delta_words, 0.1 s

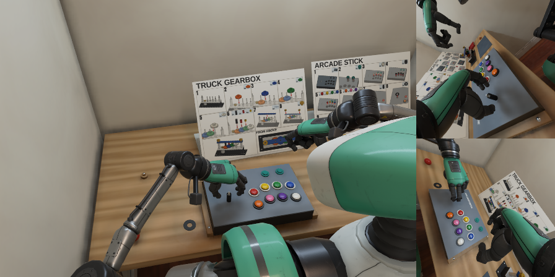R 254 581 633, 0 100 -1, -75 1 66, 31, tips 16 15 110, 16 78 110, 6 44 74, -10 40 66, -21 39 59. L 44 699 607, 12 97 22, -97 16 -17, 45, tips 15 -17 124, 24 -77 125, 7 -77 126, -10 -41 62, -22 -39 55. Base. Camera 789, -1 63 78, 100 2 0

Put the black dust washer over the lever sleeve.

R left 51 down 22 near 12 tipaway 1 close 7t500503499i501497499m500500499r500500499l501500498 L left 19 up 28 away 7 tipnear 1 ccw 4 open 8t500504500i500496500m500496500r500500503l500500502
